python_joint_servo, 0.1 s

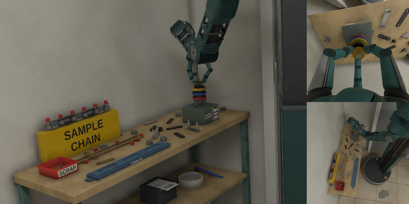R joints 60 37 76 -43 -111 -100, 259 -451 180, 0 0 -100, 92 40 0, 27, tips 0 -20 151, 20 11 151, -19 11 151. Torso joints 811. Base. Camera -13 1513 571, 23 -94 -23, -97 -22 -8
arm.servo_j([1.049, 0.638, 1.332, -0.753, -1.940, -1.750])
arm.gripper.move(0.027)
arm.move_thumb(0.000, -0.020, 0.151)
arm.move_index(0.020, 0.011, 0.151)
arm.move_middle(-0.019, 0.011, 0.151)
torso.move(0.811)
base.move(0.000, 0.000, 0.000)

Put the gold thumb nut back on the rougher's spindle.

arm.servo_j([1.044, 0.638, 1.326, -0.757, -1.956, -1.722])
arm.gripper.move(0.014)
arm.move_thumb(0.000, -0.021, 0.151)
arm.move_index(0.020, 0.011, 0.152)
arm.move_middle(-0.019, 0.011, 0.152)
